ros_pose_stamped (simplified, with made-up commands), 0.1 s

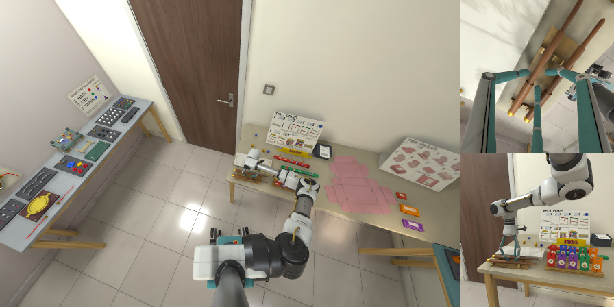R 568 -180 31, 0 0 -100, -97 26 0, 40, tips 0 -27 200, 23 13 200, -23 13 200. Base. Camera 48 -10 1196, 53 -1 -85, -3 -100 0
pose: {position: {x: 0.5684, y: -0.1800, z: 0.0307}, orientation: {x: -0.609, y: 0.793, z: 0.000, w: 0.000}}
gripper: {position: 0.0399}
thumb: {thumb_x: 0.0000, thumb_y: -0.0266, thumb_z: 0.1995}
index: {index_x: 0.0225, index_y: 0.0134, index_z: 0.1996}
middle: {middle_x: -0.0226, middle_y: 0.0134, middle_z: 0.1996}
base: {forward: 0.0000, left: 0.0000, turn_left: 0.000}

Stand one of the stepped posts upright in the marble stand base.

pose: {position: {x: 0.5681, y: -0.1801, z: 0.0307}, orientation: {x: -0.609, y: 0.793, z: 0.000, w: 0.001}}
gripper: {position: 0.0316}
thumb: {thumb_x: 0.0000, thumb_y: -0.0216, thumb_z: 0.1995}
index: {index_x: 0.0185, index_y: 0.0104, index_z: 0.1996}
middle: {middle_x: -0.0186, middle_y: 0.0104, middle_z: 0.1996}
base: {forward: 0.0000, left: 0.0001, turn_left: 0.000}
